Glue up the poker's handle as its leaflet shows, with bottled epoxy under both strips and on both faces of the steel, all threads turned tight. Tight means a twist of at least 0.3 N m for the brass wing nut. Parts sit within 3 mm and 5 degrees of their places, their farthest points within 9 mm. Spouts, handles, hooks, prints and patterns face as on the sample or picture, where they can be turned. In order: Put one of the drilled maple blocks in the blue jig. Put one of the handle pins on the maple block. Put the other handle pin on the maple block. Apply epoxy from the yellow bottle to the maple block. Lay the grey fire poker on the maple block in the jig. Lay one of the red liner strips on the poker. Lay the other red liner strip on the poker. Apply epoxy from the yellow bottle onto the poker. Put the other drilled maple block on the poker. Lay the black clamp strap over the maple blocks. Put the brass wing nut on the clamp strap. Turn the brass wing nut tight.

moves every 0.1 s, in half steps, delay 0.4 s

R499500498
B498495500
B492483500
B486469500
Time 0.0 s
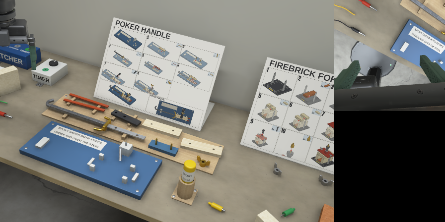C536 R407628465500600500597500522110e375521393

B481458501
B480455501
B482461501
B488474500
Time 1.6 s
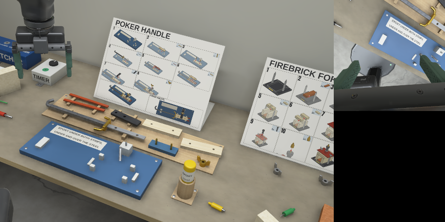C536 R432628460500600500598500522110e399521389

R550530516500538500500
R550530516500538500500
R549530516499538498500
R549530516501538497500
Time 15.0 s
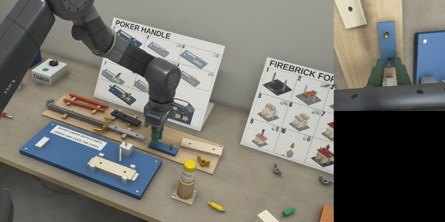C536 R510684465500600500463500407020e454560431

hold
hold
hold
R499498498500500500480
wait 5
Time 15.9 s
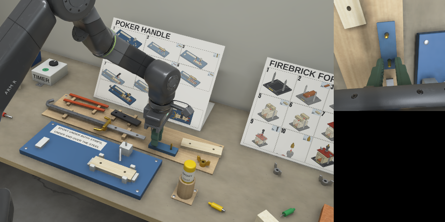C536 R510684465500600500463500407020e454560431

R497490499
R497474499
R497452497
R493434494
R477426483
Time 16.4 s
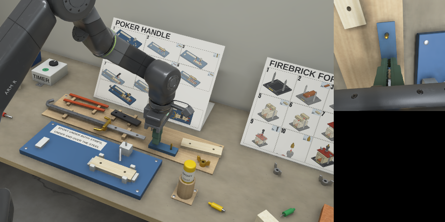C536 R510684465500600500463500407004e454559431

R456428467
R436442453
R424466445
R416486439
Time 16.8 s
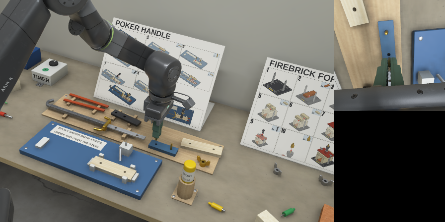C536 R508671464500600500463500407004e449552426

R413494438
R413502438
R416514439
R428532448
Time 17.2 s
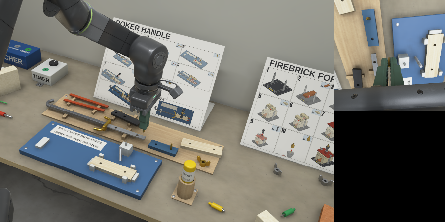C536 R493663453500600500463500407004e437539417

R445550461
R465556474
R483546487
R494528496
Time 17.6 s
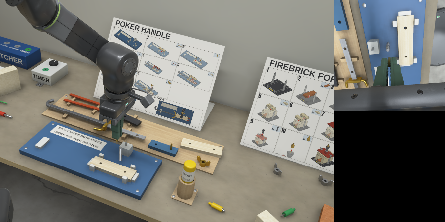C536 R477665442500600500463500407004e429533411

hold
hold
R498498501
hold
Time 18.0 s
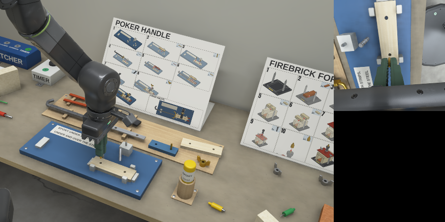C536 R471676438500600500463500407004e432536416

R499504498
R499512498
R499518498
R499520498
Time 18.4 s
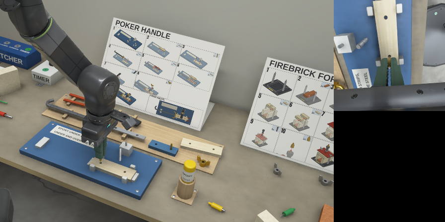C536 R471676438500600500463500407004e432537416

R499520498
R497522499
R497520499
hold
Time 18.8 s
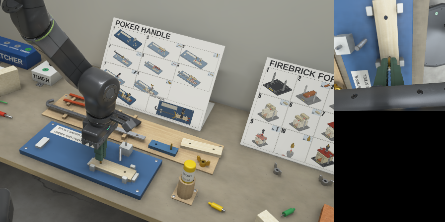C536 R471679438500600500463500407004e434538418

R497510499
R497504499
R497502499
R497500499
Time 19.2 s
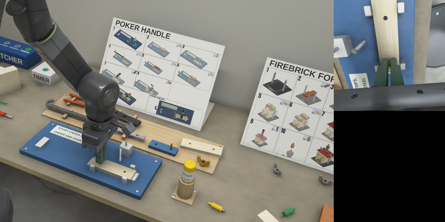C536 R471681438500600500463500407004e435539419

hold
hold
R497500499500500500516
hold
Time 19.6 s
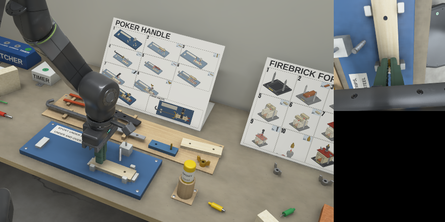C536 R471681438500600500463500407004e435539419

hold
R499500498
hold
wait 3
R497484499
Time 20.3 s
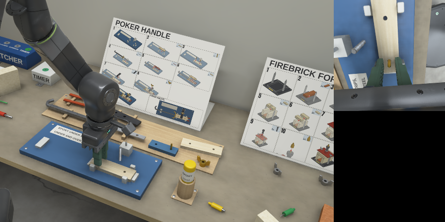C536 R471681438500600500463500407020e435539419

R500466500
R512450504
R528444511
R554454525
R578470538
R591486543
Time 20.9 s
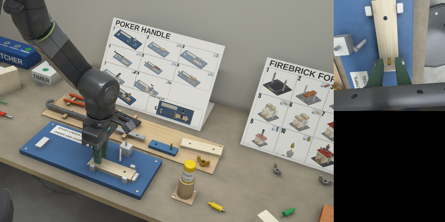C536 R471677438500600500463500407020e432536415

R592494543
R592498543
R592500543
R592504543
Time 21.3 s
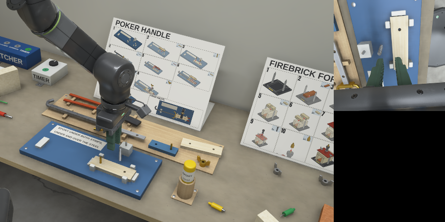C536 R487668445499600500463500407020e437538415

R590510542
R580524537
R562536530
R536538517
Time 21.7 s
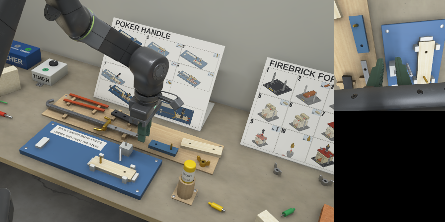C536 R505668453499600500463499407020e448547420

R515532505
R503516501
R500504500
hold
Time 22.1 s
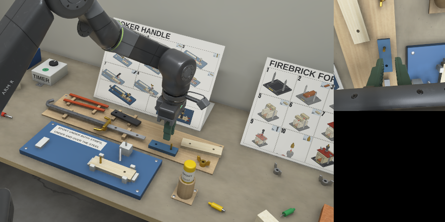C536 R520674460499600500463499407020e457558426

hold
R497512499
R497526499
R497530497
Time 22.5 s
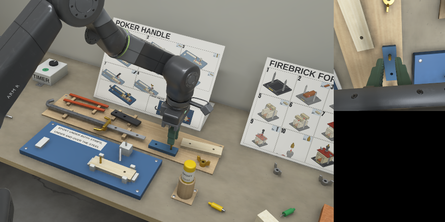C536 R522677461500600500463500407020e458560426

R497526499
R499514498
hold
hold
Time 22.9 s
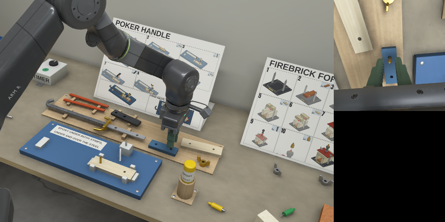C536 R521683461500600500463500407020e460562428

R497498499
R497498499500500500480
hold
hold
hold
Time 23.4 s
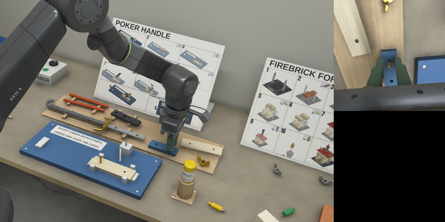C536 R521684461500600500463500407020e460563428

hold
hold
R499496498
R497480499
R494462496
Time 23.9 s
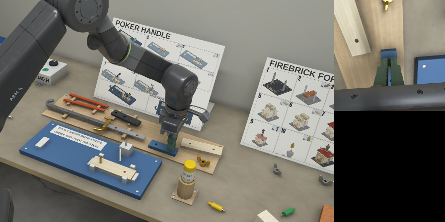C536 R521684461500600500463500407004e460563428

R478450480
R458448460
R437462440
R422480426
R415494420
